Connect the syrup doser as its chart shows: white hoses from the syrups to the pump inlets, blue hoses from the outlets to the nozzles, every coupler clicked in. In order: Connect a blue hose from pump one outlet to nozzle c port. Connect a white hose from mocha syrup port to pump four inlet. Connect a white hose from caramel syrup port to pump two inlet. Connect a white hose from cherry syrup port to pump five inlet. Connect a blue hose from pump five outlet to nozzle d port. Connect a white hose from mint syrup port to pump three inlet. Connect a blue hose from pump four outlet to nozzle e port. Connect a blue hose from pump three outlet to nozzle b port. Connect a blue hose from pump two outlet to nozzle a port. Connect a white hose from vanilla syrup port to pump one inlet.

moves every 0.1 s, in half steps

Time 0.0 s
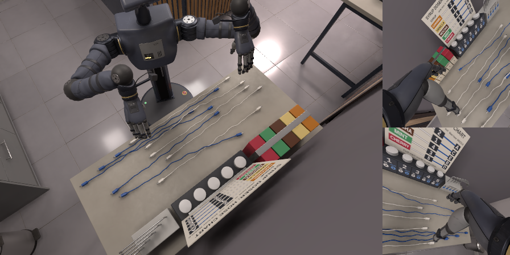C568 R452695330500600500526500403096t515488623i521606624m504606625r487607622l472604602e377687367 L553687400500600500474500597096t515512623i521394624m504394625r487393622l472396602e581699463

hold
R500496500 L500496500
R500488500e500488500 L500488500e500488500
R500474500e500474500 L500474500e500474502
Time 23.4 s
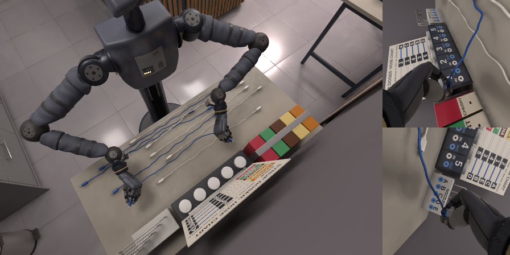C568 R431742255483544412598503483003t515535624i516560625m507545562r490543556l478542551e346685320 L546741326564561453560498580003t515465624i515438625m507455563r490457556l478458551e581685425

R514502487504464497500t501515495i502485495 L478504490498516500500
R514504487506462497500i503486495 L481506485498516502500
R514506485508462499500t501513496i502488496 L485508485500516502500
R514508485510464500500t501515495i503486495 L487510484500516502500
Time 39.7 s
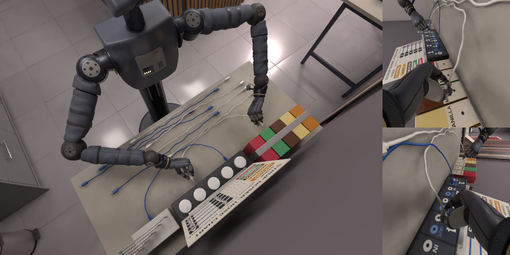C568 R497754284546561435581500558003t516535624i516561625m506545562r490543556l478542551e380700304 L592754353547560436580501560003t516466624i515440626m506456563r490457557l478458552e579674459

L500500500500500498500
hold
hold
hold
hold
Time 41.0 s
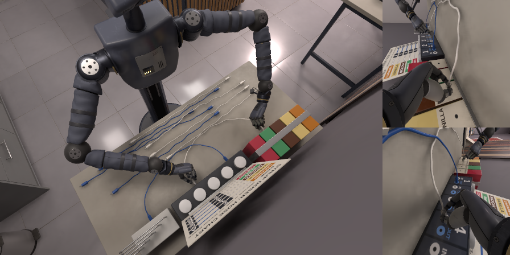C568 R500760279546565439580500560003t516535624i516562625m506545562r490543556l478542551e388695300 L595760349543565437583500556003t516466624i515440626m506456563r490457557l478458552e581676450

R506500491 L506500491
hold
Rt498508497i501491497 Lt500491498i501509497
Rt498510497i501489497 Lt501489497i502511496r499499499
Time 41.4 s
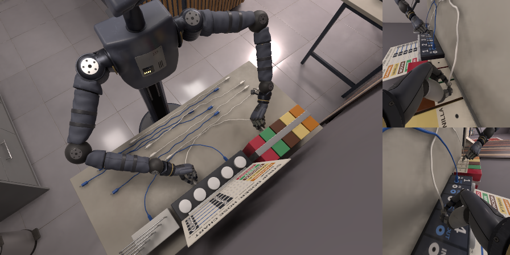C568 R501760278546565439580500560003t517535624i516561625m506545562r490543556l478542551e389694299 L596760348543565437583499556003t516466624i516440626m506456563r490457557l478458552e581676449

R501500496t499512496i502488496 Lt500492498i501508498l500500499
Rt499514495i502486496 Lm500499500
Rt500519493i503481493m500500501 L504502497t500490497i502510497
R504502489t502530486i506470486 L509502492t501484494i503517493m500500501r500501501l501500501
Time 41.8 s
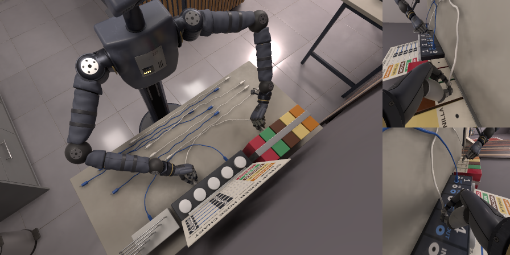C568 R501760278546565439580500560002t516536623i515561625m506545562r490543556l478542551e389694299 L596760348543565437583499556003t516465624i516440626m506455563r489457556l478458551e581676449

R507502482t503533483i507467483 L512502488t501477491i504524490
R510502478t503533483i507465482 L517502485t502473488i505527487m500501500
R510502476 L517504485t502470486i504530485m500500499r500499499
R511500473t502532483 L519502482t502468484i504533482l500500499
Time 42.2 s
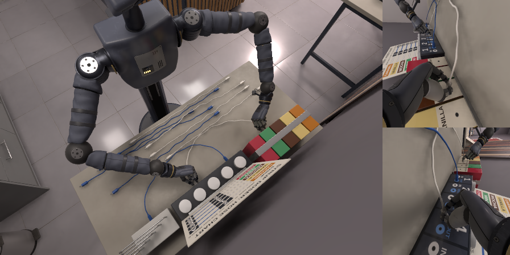C568 R502760277546565440580500561000t517538623i516561625m506545563r490543556l478542551e392692298 L597760347543565437583500556001t517464623i517441625m506456563r490457557l478458552e582677447

R513502473i507465481 L521504480t502467483i506535481
R510504476
hold
hold
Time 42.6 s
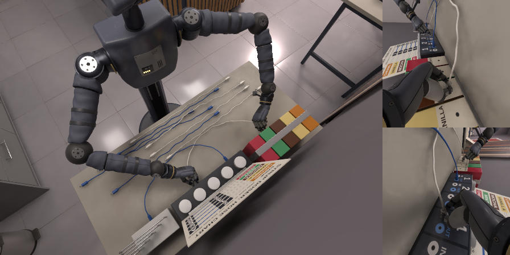C568 R502760276546565440579500561000t517538623i516561625m506545563r490543556l478542551e393690297 L598760346542565437583500556001t517463623i516441625m506455563r490457556l478458551e582677445

R504502489t501523490i504474489 L507502495t501476490i504526488
R502500498500500500500t500507498i501492498 L502500500500500498500t500493498i501508498
R500502500t500499500i499501500 L500500500t500501500i500499500
Rt500499500i499502500 Lt500502500i499498500
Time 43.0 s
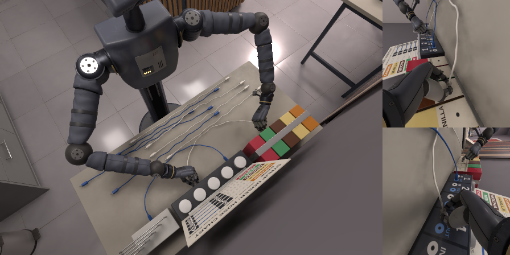C568 R502760276547565440579500561003t518536624i516562626m506545563r490543556l478542551e392691297 L598760346543564437583499556003t517465624i516439626m506455563r490457556l478458551e582677447

R498498500t499498500i499503500 L500498500t500502500i500497500
R497492505t500495500i500504500 L497492505t500504500i500496500m500500501
R492476512t498493500i499504500m500501503r500498504l500500503 L492476514500498500500t498506500i499495499m500500502r500500503l500501501
R487462519i499502500m500499506r500499504l501498505 L488462521500494500500i499497499m500501507r500502506l501502505
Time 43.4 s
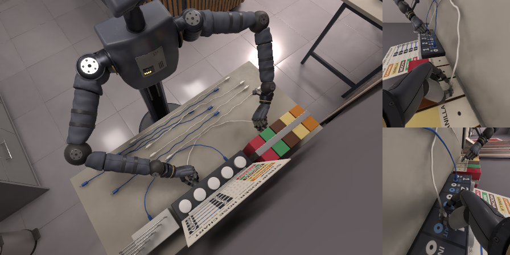C568 R502758277546565440579500561010t517531624i516567626m506545564r490542557l478542552e390691298 L597758347543564437583499556010t517470624i516435625m506455564r490457557l478459551e581675449

R485464519i499499500m500500505r500499507l501497506 L488464521500482500500i499499500m500502508r500504505
R486472515500502498500m500499506r500499505 L489472516502470498500m500501506r500502505l500501503
R490480512500504498500t499499501m500499505r500499505l500500502 L493478516502470498500m500499503r500501504l501501503
R492482512498504500500r500500502l500500502 L495482515502474500500m500500502r500499503
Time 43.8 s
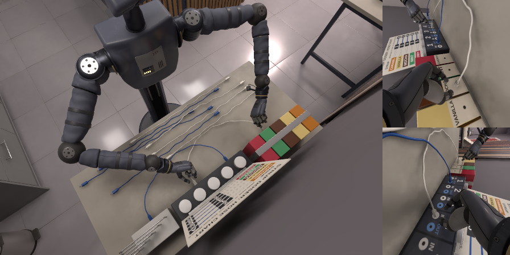C568 R499751281546565439580499560012t516528624i515566626m506544572r490540564l479539558e384691299 L595751351555564446571498570012t516472624i515433626m506457572r490460564l478461556e579673458

R490482512498504500500m500500502r500500501 L495484517502476500500m500500502r500500502l500500502
R487480519498506498500m500500502r500500501 L497480525502472498500m500500502l500500502
R482476524496510499500 L496474533502468498500
R478476526493514497500 L497470539499464496500
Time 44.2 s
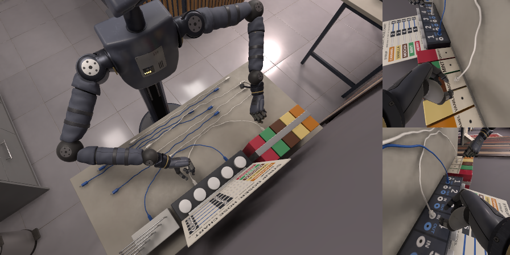C568 R496746284543563435583500556012t515527625i515566626m506543574r490540566l478539559e379695302 L595747357565565460555496583012t516473624i515433625m507457574r490460566l479461559e577673465

R478478526493518497500 L500474543499462496500
R477482529491522498500 L501480547500462498500
R477484531489524496500 L503484550502464498500
R478488533489526496500 L508488551502464498500
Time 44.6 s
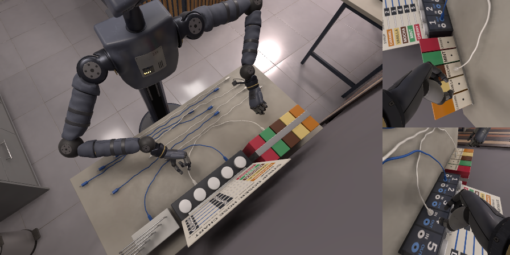C568 R491742290534558426591501542012t515527625i515566626m506543574r490540566l478539559e374705309 L596742368575563479530496595012t516473624i515433625m507457574r490460566l479461559e575668469

R476492533487530498500 L513490548502464498500
R476496533487532498500 L520494543502464498500
R478500533487534498500 L525500536502464498500
R480502532490536500500 L525502534502466498500
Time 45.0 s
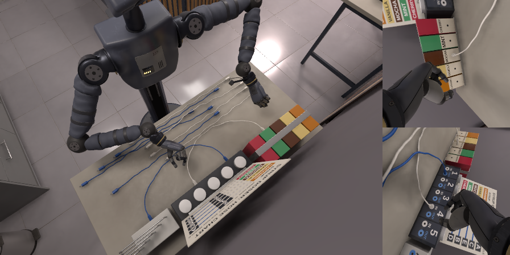C568 R485741296516551415598502520012t515527625i515566626m506543574r490540566l479539559e375716317 L600740378579562501503495600012t516473624i515433625m507457574r490460566l479461559e574667470

R481506530490536502500e537554534 L523504536502470498500
R483508528493536503500e543550535 L520506541502472498500
R483510528494538503500e548548538 L516508544502472498500
R484512525496538503500 L512510544502474498500
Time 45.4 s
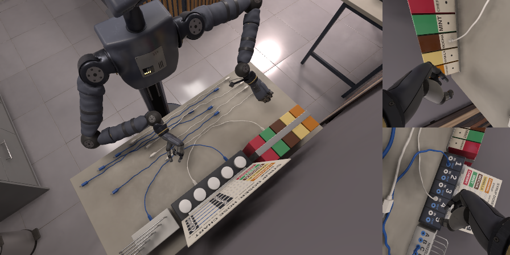C568 R480742302492546412600503492012t515527625i515566626m506543574r490540566l479539559e384727325 L605741388577561518481494598012t516473624i515433625m507457574r490460566l479461559e574667470

R486514523498536502500 L510514545500474498500
R488516521501536504500 L506514546500476498500
R487516519502538502500 L505514548502478500500
R489516516504538499500 L503516548502478500500
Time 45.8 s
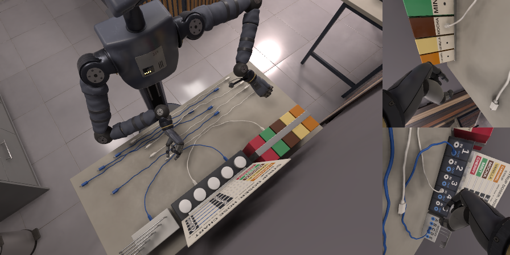C568 R475745307467547418594505465012t515527625i515566626m506543574r490540566l479539559e394735334 L606745398573560532464494593012t516473624i515433625m507457574r490460566l479461559e574667471

R489516516506536499500e543528545 L499518549502478498500
R490518514506536499500e539530556 L495520550502480498500
R490520512507536497500e536530564 L493520548502482498500
R492520510507536495500e537526566 L494522546500482500500
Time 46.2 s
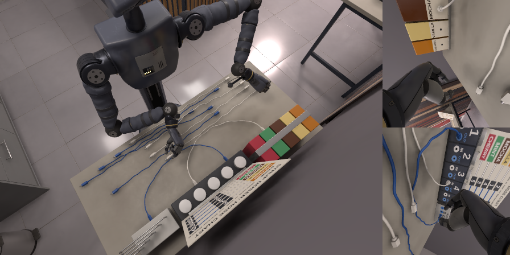C568 R472749310447551432581505441012t515527625i515566626m506543574r490540566l479539559e402741345 L605749409568559543451494587012t516473624i515433625m507457574r490460566l479461559e574667471

R491522508507534495500e534518553 L496524542500482500500
R495522505507532495500 L498524531502484500500
R496522503507528493500 L499522518502486500500
R496524503505518495500 L502524510
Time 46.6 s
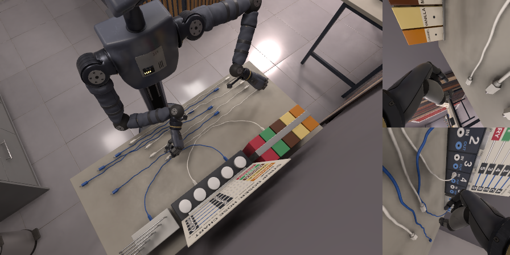C568 R471754312436557449565506424012t515527625i515566626m506543574r490540566l479539559e409744354 L605754417563559551440494580012t516473624i515433625m507457574r490460566l479461559e574669471

R496526501502510498500 L501526506500496498500
R498516500 L499518504
hold
hold
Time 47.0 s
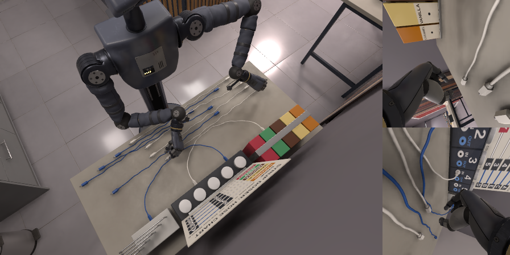C568 R470757313434558453561505421012t515527625i515566626m506543574r490540566l479539559e410745356 L605758418562558552439495579012t516473624i515433625m507457574r490460566l479461559e575672470

R500502500
Rt500501500i500498500
R498508502502498500500t500502500 L500506500
R497518505502496500500 L500518500
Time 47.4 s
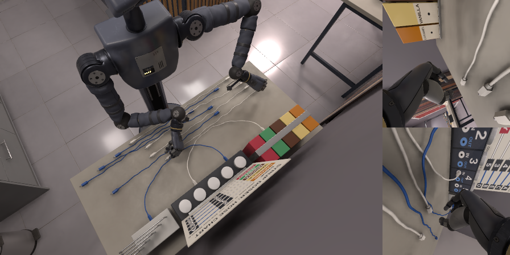C568 R470759313435559453562506422010t515529625i515565626m506543574r490540566l479539559e409745356 L605759418562558552439494579012t516473624i515433625m507457574r490460566l479461559e575672469

R497534505500496500500 L500532500500500502500
R497546505500496498500 L498544498
R499542504 L500540500
R498530502 L498530500
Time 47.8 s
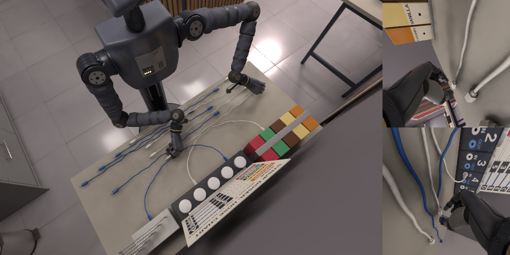C568 R470767314436559451564506423010t515529625i515564626m506543574r490540566l479539559e406745358 L605767418562559552439494579012t516473624i515433625m507457574r490460566l479461559e575678467

R496516503500500500500 L498518500
R493510507 L500510500
R492508510 L500506500
R493508507 L500508500
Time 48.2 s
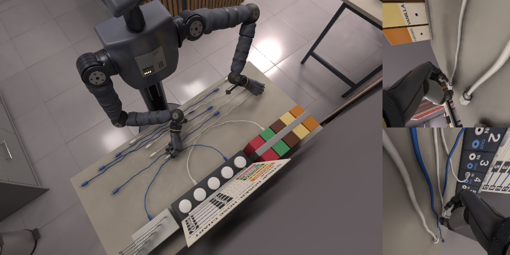C568 R469770315436559451564505423010t515529625i515565626m506543574r490540566l479539559e405745359 L605769418562559552439494579012t516473624i515433625m507457574r490460566l479461559e575680467

R495510505 L500510500
R498512502 L500512500
R498512500
R498512500i500498499 Lt499500501
